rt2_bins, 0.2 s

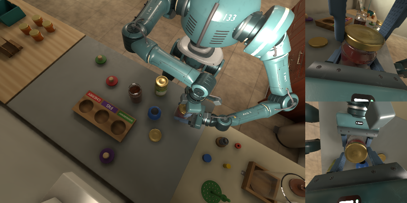R 404 96 983, 1 -1 -100, 87 49 0, 65. L 407 76 913, 18 -95 -25, -98 -18 0, 70. Base. Camera 686 62 1571, -35 -18 -92, -52 85 4

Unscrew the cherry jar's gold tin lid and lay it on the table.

0 128 129 129 129 129 176 130 128 128 128 128 128 128 119 128 128 128
